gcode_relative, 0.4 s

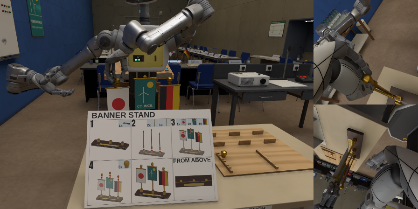R 407 -427 293, 23 91 33, -10 36 -93, 104, tips 9 -10 133, 25 112 135, 7 113 135, -11 113 131. L 495 -172 313, 0 0 -100, 60 80 0, 16, tips 16 -35 133, 24 -67 135, 6 -69 136, -11 -64 131. Base. Camera 1476 -156 509, -94 16 -31, 16 99 2

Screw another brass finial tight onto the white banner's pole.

T1 G91 G1 X0.1 Y-0.3 Z-0.1
T2 G91 G1 X0.2 Y-0.9 Z-0.6 A-0.2 B0.2 C-40.8 S1.3
T2 M100 (thumb) -1.4 2.2 2.0
T2 M100 (index) -0.5 1.0 -0.6
T2 M100 (middle) 0.0 2.3 -0.5
T2 M100 (ring) 0.0 1.8 0.0
